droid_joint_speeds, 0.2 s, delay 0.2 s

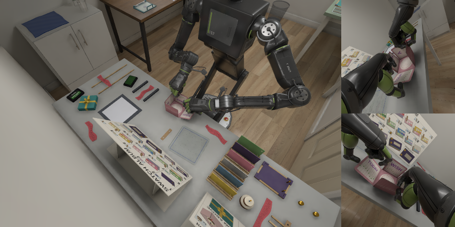R joints 22 9 -50 121 -11 -94 44, 423 -1 58, 18 2 -98, 98 10 18, 0, tips 15 35 106, 20 47 106, 6 45 62, -10 43 56, -22 42 51. L joints 44 57 -65 110 86 -30 -29, 441 113 48, 16 -30 -94, -41 85 -34, 33, tips 14 -13 108, 16 -79 109, 6 -44 74, -10 -40 66, -22 -39 60. Torso joints 448. Base. Camera 888 419 838, -38 -39 -84, -70 72 -3

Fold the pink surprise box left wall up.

[0.00, 0.00, 0.00, 0.00, 0.00, 0.00, 0.00, 1.00, 0.000, 0.000, 0.000, 0.000, 0.000, 0.000, 0.000, 0.000, 0.000, 0.000, 0.000, 0.000, 0.000, 0.000, 0.000, -0.47, -0.15, 0.46, -0.05, 0.84, 0.13, -1.01, 0.70, 0.000, 0.000, 0.000, 0.000, 0.000, 0.000, 0.000, 0.000, 0.000, 0.000, 0.000, 0.000, 0.000, 0.000, 0.000, 0.000, 0.000, 0.000, 0.00]
